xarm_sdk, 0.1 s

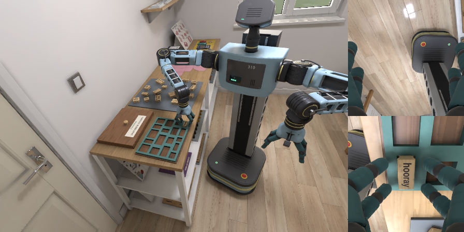R 365 -239 39, 0 0 -100, 31 -95 0, 40, tips 19 -28 131, 19 28 131, -19 28 131, -19 -28 131. L 431 286 181, 0 0 -100, 0 -100 0, 112, tips 19 66 131, 19 -66 131, -19 -66 131, -19 66 131. Base. Camera 1006 268 777, -57 -52 -64, -60 79 -12
right.set_servo_cartesian([364.7, -238.9, 39.5, 179.9, 0.0, 18.0])
right.set_gripper_position(304)
right.move_thumb(19.0, -28.3, 131.4)
right.move_index(18.6, 27.8, 131.1)
right.move_middle(-18.6, 28.0, 130.9)
right.move_ring(-18.6, -27.7, 130.7)
left.set_servo_cartesian([431.1, 286.5, 180.5, 179.9, 0.1, 0.0])
left.set_gripper_position(850)
left.move_thumb(18.6, 66.1, 131.0)
left.move_index(18.6, -66.1, 131.0)
left.move_middle(-18.6, -66.1, 131.0)
left.move_ring(-18.6, 66.1, 131.0)
base.move(0.0, 0.0, 0.0)

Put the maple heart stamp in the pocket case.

right.set_servo_cartesian([360.7, -253.2, 67.6, 179.9, 0.1, 14.5])
right.move_thumb(19.0, -28.4, 131.3)
right.move_index(18.6, 27.8, 131.0)
right.move_middle(-18.6, 28.3, 130.9)
right.move_ring(-18.6, -28.1, 130.6)
left.set_servo_cartesian([431.2, 286.6, 180.5, 179.9, 0.1, 0.0])
base.move(0.0, 0.1, 0.0)
